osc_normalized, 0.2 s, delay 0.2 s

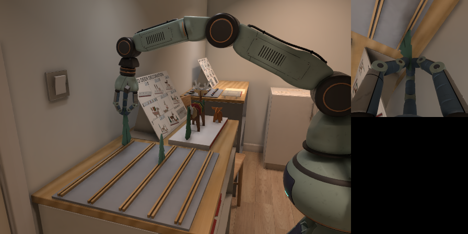R 688 -35 154, 14 0 -99, 99 -2 14, 0, tips 0 -8 145, 5 5 144, -5 5 145. Base. Camera 205 824 422, 29 -91 -29, -95 -30 0

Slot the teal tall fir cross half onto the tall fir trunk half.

[-0.083, -0.038, 0.124, -0.001, 0.000, 0.126, 0.46, 0.000, 0.000, 0.000, 0.000, 0.000, 0.000, 0.000, 0.000, 0.000, 0.000, 0.000, 0.000]
